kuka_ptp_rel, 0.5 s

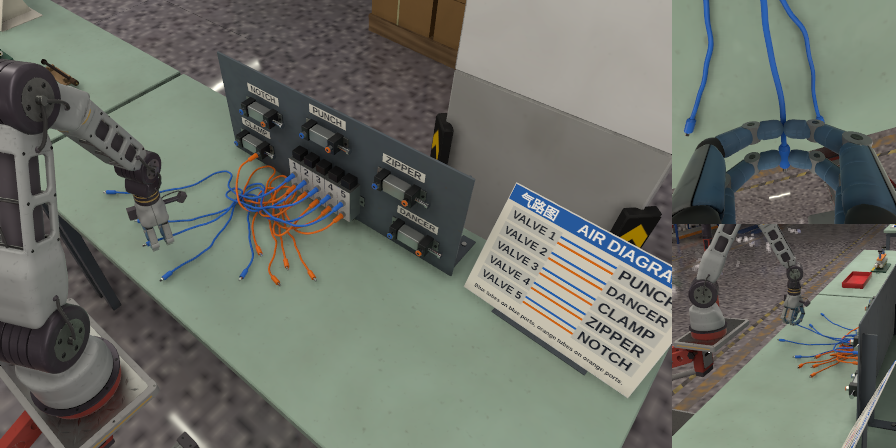R joints -27 22 131 7 30 129, 624 187 71, -8 2 -100, -32 -95 0, 0, tips 18 -8 130, 18 8 129, -18 12 131, -18 -11 131. Torso joints 402. Base. Camera 278 -740 1089, 50 45 -74, 65 -76 -2

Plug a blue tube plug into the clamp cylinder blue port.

PTP_REL {A1 -0.15, A2 -0.49, A3 -0.08, A4 0.19, A5 0.35, A6 0.07}
